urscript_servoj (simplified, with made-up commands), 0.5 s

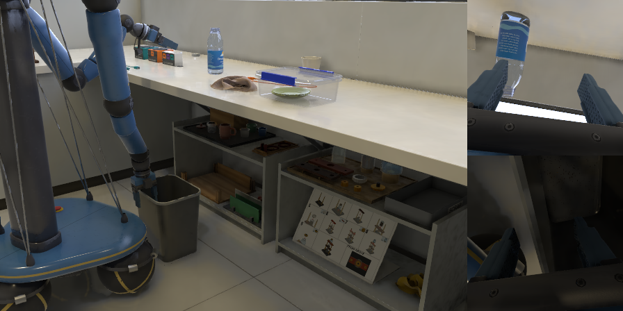R joints -26 7 38 -5 -42 140, 347 -98 263, 7 -3 -100, 93 -35 8, 70. L joints -19 24 113 7 -73 -5, 661 -8 883, 81 -39 -44, 44 90 0, 90. Torso joints 428. Base. Camera -976 -1330 1091, 81 49 -33, 52 -86 0
right: servoj([-0.4570, 0.1244, 0.6613, -0.0823, -0.7346, 2.4428])
right: rq_move(66)
left: servoj([-0.3264, 0.4145, 1.9774, 0.1183, -1.2821, -0.0900])
left: rq_move(12)
set_torso([0.428])
set_base([0.000, 0.000, 0.0000])

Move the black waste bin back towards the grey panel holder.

right: servoj([-0.4563, 0.1239, 0.6597, -0.0819, -0.7322, 2.4421])
right: rq_move(175)
set_base([0.000, 0.000, 0.0004])
